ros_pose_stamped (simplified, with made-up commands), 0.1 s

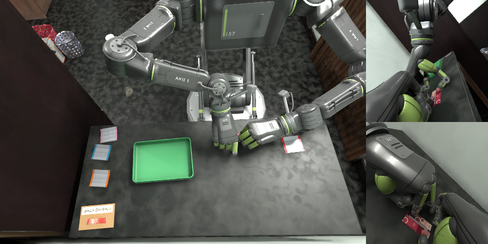R 473 -77 777, 3 2 -100, 98 19 3, 29, tips 17 16 107, 16 78 107, 6 44 74, -10 40 66, -21 39 59. L 470 -37 789, 14 -58 -80, -18 78 -60, 0, tips 21 -44 80, 17 -48 125, 6 -43 74, -10 -40 67, -22 -39 60. Base. Camera 754 -172 1512, -45 -8 -89, 0 100 -9
right_pose: {position: {x: 0.4726, y: -0.0775, z: 0.7773}, orientation: {x: 0.638, y: 0.770, z: 0.018, w: 0.006}}
right_gripper: {position: 0.0294}
right_thumb: {thumb_x: 0.0165, thumb_y: 0.0163, thumb_z: 0.1068}
right_index: {index_x: 0.0162, index_y: 0.0778, index_z: 0.1074}
right_middle: {middle_x: 0.0063, middle_y: 0.0436, middle_z: 0.0742}
right_ring: {ring_x: -0.0097, ring_y: 0.0404, ring_z: 0.0660}
right_little: {little_x: -0.0214, little_y: 0.0391, little_z: 0.0595}
left_pose: {position: {x: 0.4700, y: -0.0374, z: 0.7893}, orientation: {x: -0.108, y: 0.942, z: -0.314, w: 0.039}}
left_gripper: {position: 0.0000}
left_thumb: {thumb_x: 0.0212, thumb_y: -0.0439, thumb_z: 0.0803}
left_index: {index_x: 0.0171, index_y: -0.0483, index_z: 0.1247}
left_middle: {middle_x: 0.0059, middle_y: -0.0435, middle_z: 0.0742}
left_ring: {ring_x: -0.0099, ring_y: -0.0400, ring_z: 0.0665}
left_little: {little_x: -0.0224, little_y: -0.0385, little_z: 0.0598}
base: {forward: 0.0000, left: 0.0000, turn_left: 0.000}

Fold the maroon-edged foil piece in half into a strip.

right_pose: {position: {x: 0.4732, y: -0.0772, z: 0.7764}, orientation: {x: 0.638, y: 0.770, z: 0.018, w: 0.006}}
right_gripper: {position: 0.0295}
right_thumb: {thumb_x: 0.0159, thumb_y: 0.0165, thumb_z: 0.1068}
right_index: {index_x: 0.0162, index_y: 0.0783, index_z: 0.1079}
right_middle: {middle_x: 0.0065, middle_y: 0.0436, middle_z: 0.0741}
right_ring: {ring_x: -0.0098, ring_y: 0.0404, ring_z: 0.0653}
right_little: {little_x: -0.0213, little_y: 0.0391, little_z: 0.0596}
left_pose: {position: {x: 0.4693, y: -0.0362, z: 0.7824}, orientation: {x: -0.108, y: 0.944, z: -0.310, w: 0.036}}
left_thumb: {thumb_x: 0.0210, thumb_y: -0.0445, thumb_z: 0.0802}
left_index: {index_x: 0.0177, index_y: -0.0437, index_z: 0.1231}
left_middle: {middle_x: 0.0059, middle_y: -0.0435, middle_z: 0.0741}
left_ring: {ring_x: -0.0099, ring_y: -0.0400, ring_z: 0.0664}
left_little: {little_x: -0.0224, little_y: -0.0386, little_z: 0.0597}
base: {forward: 0.0001, left: -0.0001, turn_left: 0.000}
